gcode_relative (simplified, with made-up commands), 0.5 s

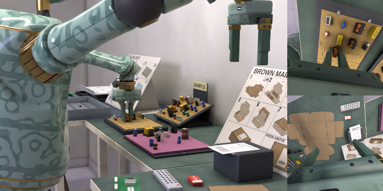R 507 -425 322, 0 0 -100, 0 100 0, 110. L 438 399 36, 0 0 -100, 100 10 0, 18. Base. Camera 27 -1262 374, 28 95 -14, 96 -28 0

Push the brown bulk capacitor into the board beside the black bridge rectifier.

T2 G91 G1 X0.3 Y0.0 Z13.0 A0.3 B0.0 C0.1 S17.5
